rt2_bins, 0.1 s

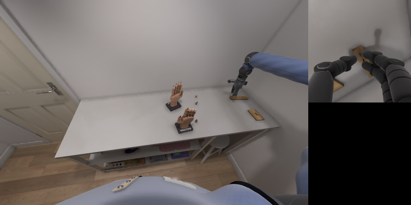R 886 -740 933, 9 -27 -96, 87 -44 21, 11, tips 0 -18 177, 15 16 178, -15 16 178. Base. Camera 137 -7 1610, 66 3 -75, 4 -100 -1

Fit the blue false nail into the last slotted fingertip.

0 128 122 128 129 124 116 237 128 128 128 128 128 128 128 128 128 128 128 128
